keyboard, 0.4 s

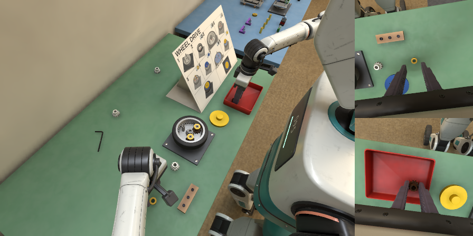R 276 700 596, 0 100 0, -52 0 -85, 28. L -78 636 156, 0 100 1, -52 0 -85, 42. Base. Camera 730, 0 82 57, 100 0 0

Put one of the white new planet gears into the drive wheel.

R> r27
